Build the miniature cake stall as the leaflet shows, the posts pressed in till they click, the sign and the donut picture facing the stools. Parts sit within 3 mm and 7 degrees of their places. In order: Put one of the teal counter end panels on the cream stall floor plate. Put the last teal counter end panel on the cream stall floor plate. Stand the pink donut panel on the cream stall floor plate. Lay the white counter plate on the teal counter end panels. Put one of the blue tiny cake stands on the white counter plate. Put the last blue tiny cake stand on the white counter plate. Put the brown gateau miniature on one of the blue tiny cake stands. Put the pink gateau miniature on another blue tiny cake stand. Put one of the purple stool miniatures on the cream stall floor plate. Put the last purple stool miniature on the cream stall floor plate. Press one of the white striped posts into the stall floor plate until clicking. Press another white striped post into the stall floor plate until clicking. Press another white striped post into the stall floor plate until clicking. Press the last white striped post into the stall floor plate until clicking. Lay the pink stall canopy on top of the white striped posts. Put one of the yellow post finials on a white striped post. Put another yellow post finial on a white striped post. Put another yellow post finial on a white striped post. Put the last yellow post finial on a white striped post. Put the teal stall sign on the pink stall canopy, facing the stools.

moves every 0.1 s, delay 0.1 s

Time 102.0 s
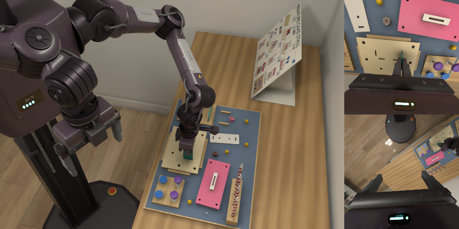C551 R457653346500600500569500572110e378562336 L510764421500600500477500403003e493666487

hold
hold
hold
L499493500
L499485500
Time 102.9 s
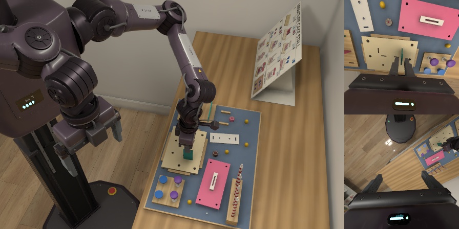C551 R457653346500600500569500572110e378562336 L510756421500600500477500403015e494662489

L499492520500512500500
L499495531500519500500
L498497540500525500500
L498499545500528500503
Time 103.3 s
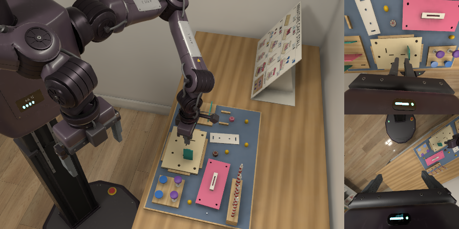C551 R457653346500600500569500572110e378562336 L510753429500600500460500408015e496649493

L498500547500530500500
L499500547500531500505
L499499547499530500500
L499499548499530500500
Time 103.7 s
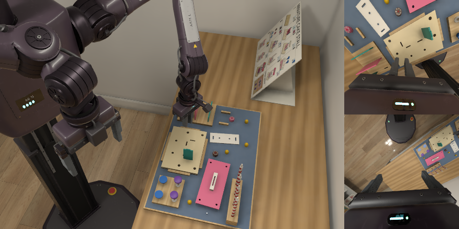C551 R457653346500600500569500572110e378562336 L510753450500600501424501435020e501620489

L499499549500530500500
L499500548500530500500
L499500548500530500500
L499500547499530500500
